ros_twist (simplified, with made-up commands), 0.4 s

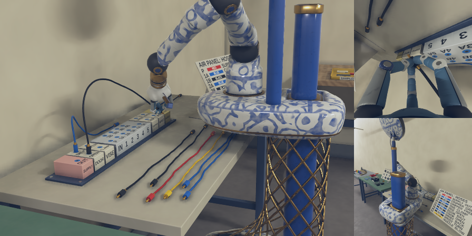R 379 78 128, 20 -56 -80, 97 25 6, 3, tips 0 -6 142, 12 2 144, -11 2 144. Base. Camera -128 1542 530, 27 -92 -27, -96 -28 -3

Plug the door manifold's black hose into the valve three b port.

twist: {linear: {x: 0.025, y: 0.095, z: 0.002}, angular: {x: 0.23, y: -0.57, z: -0.37}}
gripper: {position: 0.008}
thumb: {thumb_x: 0.000, thumb_y: 0.000, thumb_z: 0.000}
index: {index_x: 0.000, index_y: 0.000, index_z: 0.000}
middle: {middle_x: 0.000, middle_y: 0.000, middle_z: 0.000}
cmd_vel: {linear: {x: 0.000, y: 0.000}, angular: {z: 0.000}}
